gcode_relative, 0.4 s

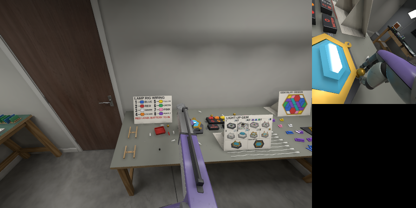R 650 -303 938, 2 -1 -100, -85 -53 -1, 15, tips 10 33 121, 24 64 123, 6 61 122, -8 29 64, -17 31 56. Base. Camera 42 153 1703, 80 -17 -57, -21 -98 0

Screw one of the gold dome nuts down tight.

G91 G1 X0.4 Y-0.2 Z0.4 A-0.3 B0.2 C-1.6 S0.7
